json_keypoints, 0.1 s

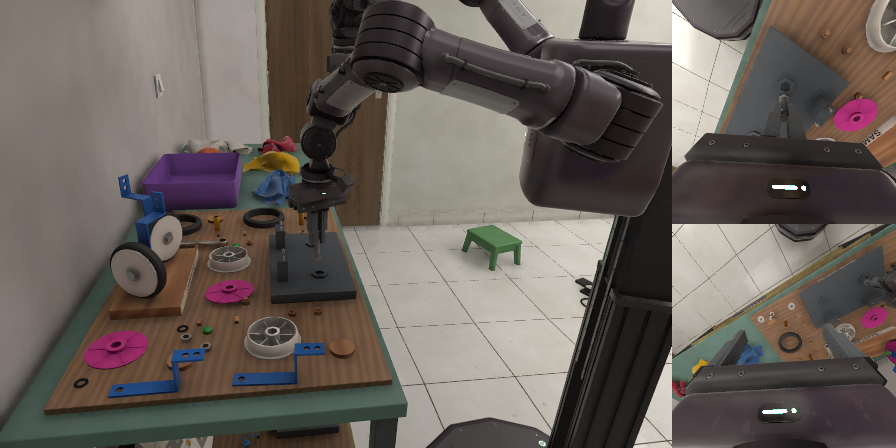R 549 -185 350, 0 0 -100, 0 100 0, 110. L 526 93 118, 0 0 -100, 63 77 0, 8. Base. Camera 247 920 531, 25 -88 -40, -96 -29 2
{"right": {"points": [549.3, -185.0, 469.5, 549.2, -250.0, 349.5, 549.2, -120.0, 349.5]}, "left": {"points": [525.8, 92.8, 238.1, 535.0, 103.9, 118.1, 517.0, 81.9, 118.1]}, "base": [0.0, 0.0, 0.000]}

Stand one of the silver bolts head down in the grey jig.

{"right": {"points": [549.1, -185.2, 469.6, 549.1, -250.2, 349.6, 549.0, -120.2, 349.6]}, "left": {"points": [524.4, 94.4, 236.4, 532.7, 104.6, 116.4, 516.5, 84.8, 116.3]}}
